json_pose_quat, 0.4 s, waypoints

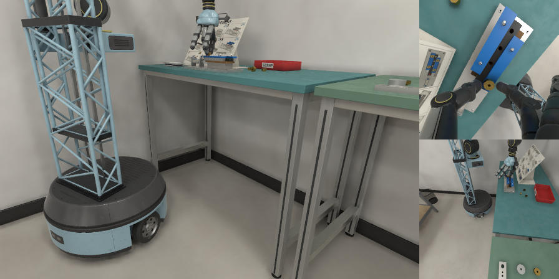R 382 -408 949, 1 0 -100, -99 -16 -1, 30, tips 0 -28 176, 30 125 157, 0 25 178, -30 125 157. Base. Camera -734 -1065 951, 81 47 -35, 50 -86 1
{"arm": {"position": [0.382, -0.408, 0.949], "rotation": [0.002, -0.760, 0.650, -0.004], "gripper": 0.030, "thumb": [0.000, -0.028, 0.176], "index": [0.030, 0.125, 0.157], "middle": [0.000, 0.025, 0.178], "ring": [-0.030, 0.125, 0.157]}, "base": [0.000, 0.000, 0.000]}

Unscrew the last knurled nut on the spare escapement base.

{"arm": {"position": [0.382, -0.409, 0.948], "rotation": [-0.002, -0.737, 0.676, -0.002], "gripper": 0.024, "thumb": [0.000, -0.023, 0.176], "index": [0.030, 0.126, 0.156], "middle": [0.000, 0.020, 0.178], "ring": [-0.030, 0.125, 0.156]}}
